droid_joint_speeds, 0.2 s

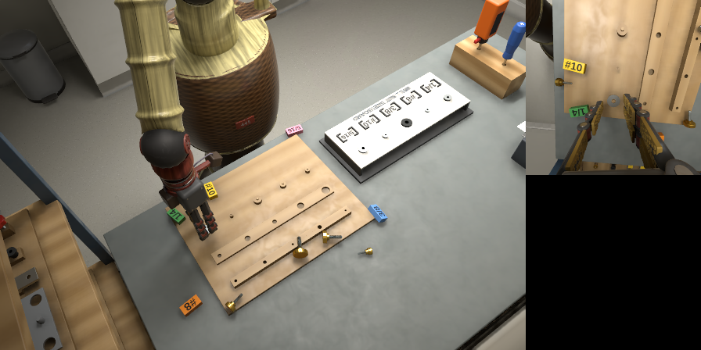R joints 27 20 29 98 0 32 47, 508 -246 60, 1 0 -100, 96 26 1, 41. Torso joints 260. Base. Camera 1026 -256 891, -55 19 -81, 45 89 -9

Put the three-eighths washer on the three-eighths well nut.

[0.00, 0.05, 0.03, -0.02, 0.00, -0.06, -0.01, 0.69, 0.000, 0.000, 0.000, 0.00]
